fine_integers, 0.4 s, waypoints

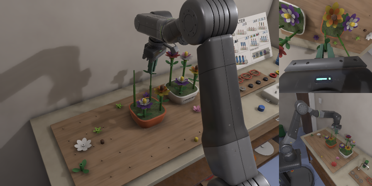R 662 82 248, 11 11 -99, -69 73 0, 11. Base. Camera -200 301 794, 78 -15 -60, -19 -98 0
66170,8231,24789,-11091,27861,858,1132,0,0,0

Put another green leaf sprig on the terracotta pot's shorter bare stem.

66170,8231,22789,-11093,27855,864,951,9,2,1
